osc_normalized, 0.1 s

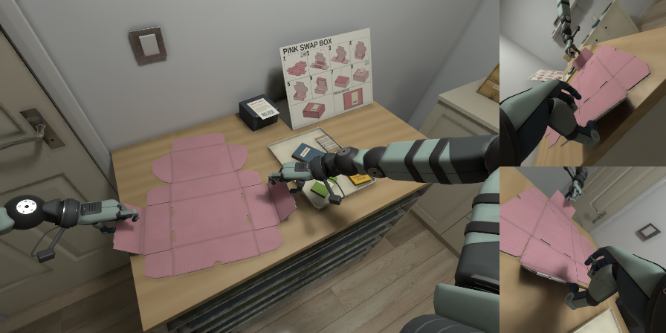R 510 -214 64, 14 27 -95, 44 84 30, 28, tips 15 12 90, 13 70 91, 5 37 62, -8 34 55. L 498 213 61, 4 -29 -96, -13 95 -29, 31, tips 12 -9 91, 13 -68 92, 5 -37 60, -8 -34 54. Base. Head -14 49. Camera 127 -20 637, 64 -16 -75, -25 -97 0

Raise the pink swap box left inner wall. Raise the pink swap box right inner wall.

[-0.003, 0.032, 0.028, 0.066, -0.024, 0.053, 0.32, 0.000, 0.000, 0.000, 0.000, 0.000, 0.000, 0.000, 0.000, 0.000, 0.000, 0.000, 0.000, 0.000, -0.031, 0.028, -0.069, -0.006, 0.000, 0.22, 0.005, -0.001, 0.006, 0.000, 0.000, 0.000, 0.000, 0.000, 0.000, 0.000, 0.000, 0.000, 0.000, 0.000, 0.000, 0.000, 0.000]
